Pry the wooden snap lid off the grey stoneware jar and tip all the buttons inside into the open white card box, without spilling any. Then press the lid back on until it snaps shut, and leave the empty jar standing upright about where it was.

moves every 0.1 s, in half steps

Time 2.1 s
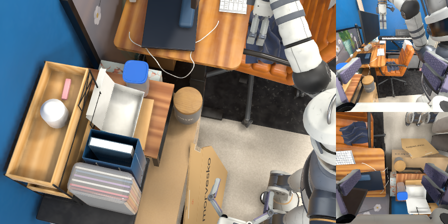C568 R553760423500600500479500402120e578735369 L537763306527507596596499473120e565784205

hold
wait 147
R496502502
R490512508497500504500
R479524516495502507500
R467538523492504511500e501496522
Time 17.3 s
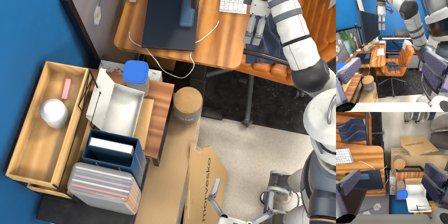C568 R550763425497600498478497402120e577735370 L537763306527507596596499472120e565784205

R454550528489506513500e503494530
R443562529486508519500e502496537
R430576527481514524500e501498543
R416586521477518529500e501500547
R406590511472524532500e504500553
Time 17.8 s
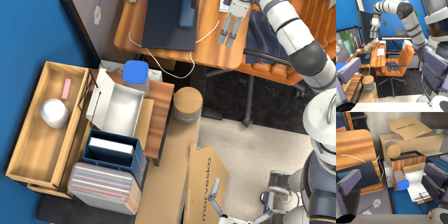C568 R532782431477596482470476408120e577735381 L537763306527507596596499473120e565785205

R399594499466532533500e505502559
R392592487458540532500e508504564
R389582472453548531500e513506568
R389574456445554528500e518508570
R396560443437560523500e522512573
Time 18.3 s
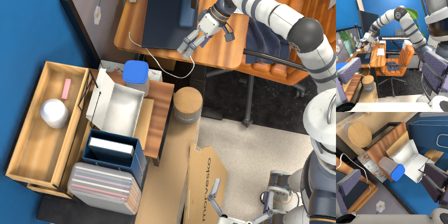C568 R506804426447577463452437439120e578737399 L537764306527507596596499473120e565785205

R402542435432566517500e524514573
R413528429422570509500e528520576
R430510427419568499500e531524577
R443496431417568491500e536530578
R458484448421568482500e537534575
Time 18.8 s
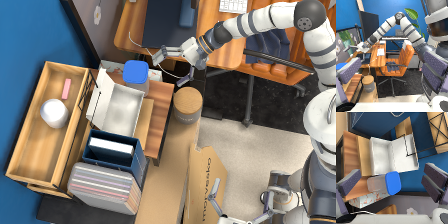C568 R483810407419547464442426535120e584743418 L537763306527507596596499473120e565784205

R475484468426566474500e535540572
R492482486436564471500e536538565
R508490502448558467500e531542556
R522498515458550466500e527542549
R530498529470548466500e523540542
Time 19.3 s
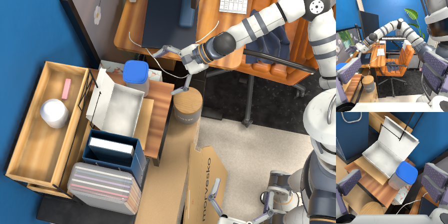C568 R484807406419557484463472589120e592753433 L537763306527507596596499472120e565784205

R542504539478544464500e522538536
R549502544483542466500e521534530
R556500547485540469500e519532526
R560496547486538471500e520530523
R563496543489536472500e518526520
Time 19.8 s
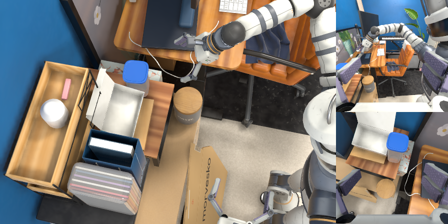C568 R498807418435576501494494600120e598762441 L537763306528507596596499472120e565784205

R563496540490532474500e514526517
R561492540492530477500e515522515
R559494536495526478500e513518511
R553496530496522480500e509516509
R543494524496518484500e507510505
